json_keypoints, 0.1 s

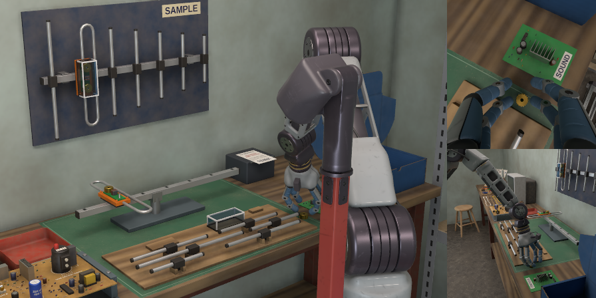R 854 -378 36, 20 -37 -91, -87 -49 1, 30, tips 18 -23 147, 18 23 146, -18 23 146, -18 -23 147. Base. Camera -452 968 806, 74 -60 -31, -63 -78 0
{"arm": {"points": [830.4, -334.5, 145.2, 875.6, -366.3, 35.8, 832.1, -390.4, 36.2], "thumb": [18.4, -22.7, 146.7], "index": [18.4, 23.1, 146.5], "middle": [-18.4, 22.6, 146.5], "ring": [-18.4, -22.8, 146.7]}, "base": [0.0, 0.0, 0.000]}

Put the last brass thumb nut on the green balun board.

{"arm": {"points": [829.8, -334.2, 131.0, 875.4, -366.2, 21.9, 832.4, -390.5, 22.2], "thumb": [18.4, -22.6, 146.7], "index": [18.4, 22.5, 146.4], "ring": [-18.4, -22.7, 146.7]}}
